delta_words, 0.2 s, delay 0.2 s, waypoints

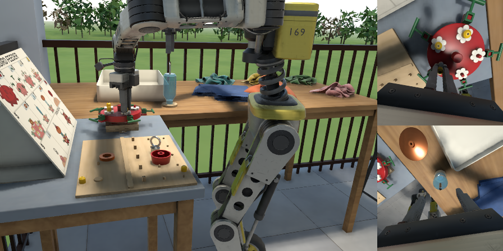R -75 116 1331, 0 100 0, 10 0 99, 76. L -202 279 990, 0 100 0, 33 0 94, 14. Base. Camera 1163, 1 32 95, 100 -3 0

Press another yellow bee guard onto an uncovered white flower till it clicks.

R down 1 L down 2 cw 1 open 12 B500500500
